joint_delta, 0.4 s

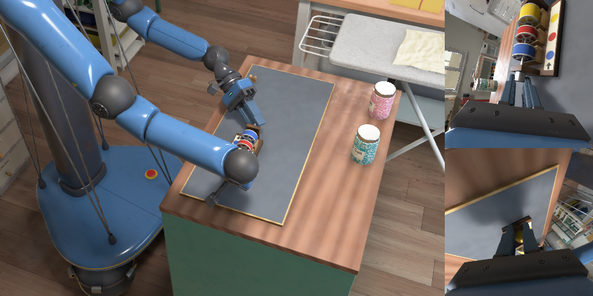R joints -6 36 47 30 -104 -87, 547 -62 54, -38 44 -81, -92 -16 35, 20. L joints 0 -15 99 48 -30 52, 517 134 56, 82 -37 -43, -49 -8 -87, 18. Torso joints 629. Base. Camera 974 -796 1069, -36 58 -73, 85 52 0

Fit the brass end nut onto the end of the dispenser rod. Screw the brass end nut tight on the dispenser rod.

R501507486501499504523 L498500498506506493524 B500500500
